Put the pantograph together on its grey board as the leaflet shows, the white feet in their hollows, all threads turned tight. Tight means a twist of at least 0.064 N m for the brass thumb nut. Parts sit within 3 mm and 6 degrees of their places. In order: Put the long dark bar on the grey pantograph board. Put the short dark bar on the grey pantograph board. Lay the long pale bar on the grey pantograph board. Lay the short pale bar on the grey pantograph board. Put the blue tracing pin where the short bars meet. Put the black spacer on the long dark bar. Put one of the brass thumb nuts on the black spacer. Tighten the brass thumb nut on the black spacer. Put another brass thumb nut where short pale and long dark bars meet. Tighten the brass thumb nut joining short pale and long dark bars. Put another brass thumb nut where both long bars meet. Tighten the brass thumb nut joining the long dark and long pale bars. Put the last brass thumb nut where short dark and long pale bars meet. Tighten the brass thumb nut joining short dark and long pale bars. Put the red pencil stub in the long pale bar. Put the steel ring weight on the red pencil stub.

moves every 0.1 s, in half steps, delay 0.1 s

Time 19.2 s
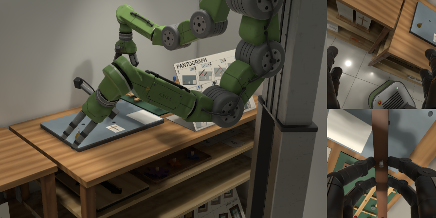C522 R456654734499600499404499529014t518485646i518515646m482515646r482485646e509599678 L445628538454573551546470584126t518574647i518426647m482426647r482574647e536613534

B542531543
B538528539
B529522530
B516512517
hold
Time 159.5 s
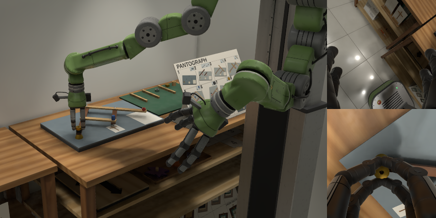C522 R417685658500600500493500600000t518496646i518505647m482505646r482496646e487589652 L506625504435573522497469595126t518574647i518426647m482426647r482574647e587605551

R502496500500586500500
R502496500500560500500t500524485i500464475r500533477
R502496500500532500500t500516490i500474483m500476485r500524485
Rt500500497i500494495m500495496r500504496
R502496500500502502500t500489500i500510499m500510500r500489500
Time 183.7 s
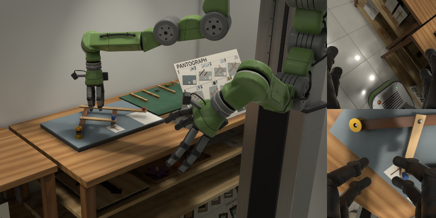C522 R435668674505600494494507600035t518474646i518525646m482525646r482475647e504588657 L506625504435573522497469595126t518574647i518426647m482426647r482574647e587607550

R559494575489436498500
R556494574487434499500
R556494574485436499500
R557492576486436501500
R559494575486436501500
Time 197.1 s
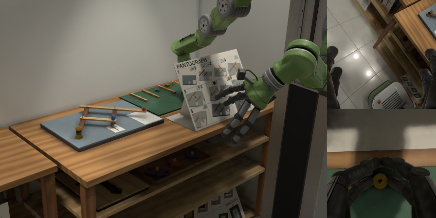C522 R539695769528591469425501433000t518493646i518506646m482516646r482479646e552598730 L542621538435573521496469595126t518574647i518426647m482426647r482574647e623602584

R497436496500502500500m500496499
R488436492504512499500
R475444489508522500500
R458462484511534502500
R443478479513546501500
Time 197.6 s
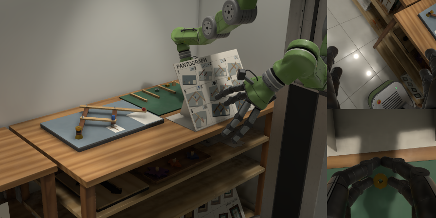C522 R536680767525592471420503440000t518493646i518506646m482517646r482479646e555598722 L542621537435573521496469595126t518574647i518426647m482426647r482574647e623602584

R431484473515556503500e495502477
R424486471515562505500e496506472
R421486472512564508500
R423486471510566508500
R423486471508566509500
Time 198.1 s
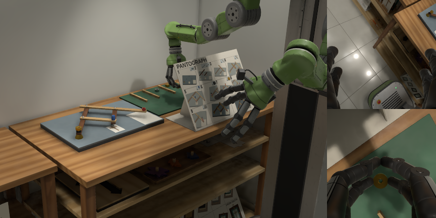C522 R516676761508597475401505489000t518493646i518506646m482517646r482479646e553598715 L542621538435573521496469595126t518574647i518426647m482426647r482574647e623602584

R420486470506566509500
R420486470502566510500
R423486471500566510500
R421486472499568513500
R423486471495566513500
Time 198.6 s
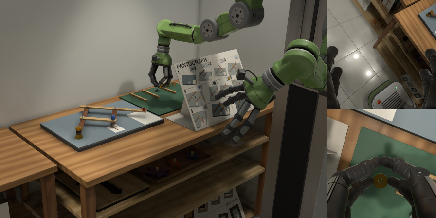C522 R493673753487597481413498550000t518493646i518506646m482517646r482479646e552597709 L542621538435573521496469595126t518574647i518426647m482426647r482574647e623602584

R425486473491564514500
R429488474491560514500
R436490477490552512500
R445490479490544512500
R458490484492536512500
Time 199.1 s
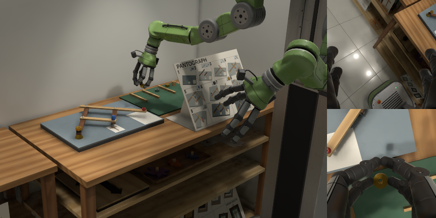C522 R472670746468594488455496589000t518493646i518506646m482517646r482479646e549597704 L542621537435573521496469595126t518574647i518426647m482426647r482574647e623602584

R469492490494528509500
R480494492495518505500
R489496494496510503500
hold
hold
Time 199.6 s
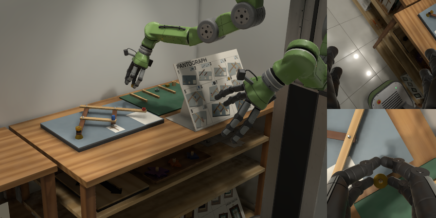C522 R463668743460591491477500597000t518493646i518506646m482517646r482479646e548597703 L542621538435573521496469595126t518574647i518426647m482426647r482574647e623602584

R502498502500500502500
hold
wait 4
R504498499
hold
hold
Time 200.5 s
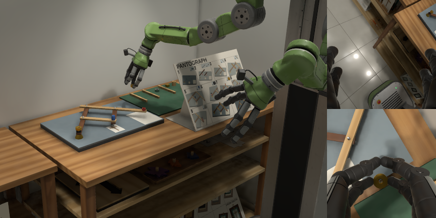C522 R463668743459591491478499597000t518493646i518506646m482517646r482479646e548597703 L542621538435573521496469595126t518574647i518426647m482426647r482574647e623602584

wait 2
B501500500
B507500503
B517500507
B528500511
B538500514
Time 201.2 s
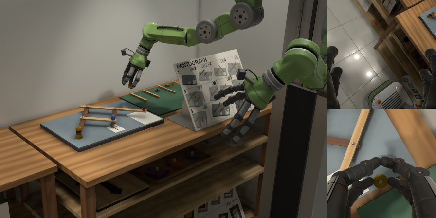C522 R458668739458590490476500597000t518493646i518506646m482517646r482479646e545597700 L541620535434573520495469595126t518574647i518426647m482426647r482574647e621602582

B546501517
B550501519
B552501521
B551501520
B547501518
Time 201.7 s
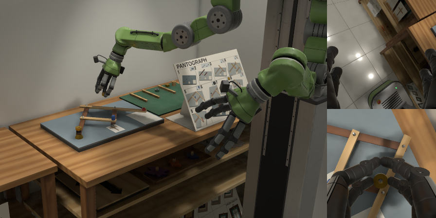C522 R430669710460591488470499595000t518493646i518506646m482517646r482479646e523597680 L527622512434573516488469594126t518574647i518426647m482426647r482574647e605602567

B540501516
B532501513
B522500508
B511500504
hold
